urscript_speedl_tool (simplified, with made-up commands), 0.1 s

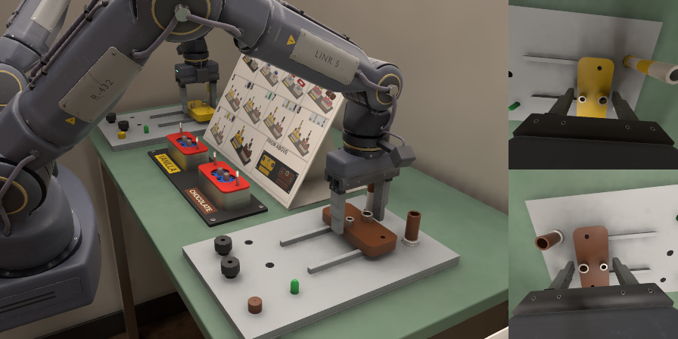R 164 403 672, 0 100 0, -89 0 -47, 72. L -159 408 1296, 0 100 0, 88 0 47, 72. Base. Camera 439, 0 42 91, 100 1 0

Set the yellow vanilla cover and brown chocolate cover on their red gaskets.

right: speedl(in_tool([-0.001, 0.001, 0.009, -0.03, 0.00, 0.00]), a=5)
right: rq_move(88)
left: speedl(in_tool([-0.004, -0.003, 0.013, 0.00, 0.00, 0.00]), a=5)
left: rq_move(88)
set_base([0.000, 0.000, 0.00])
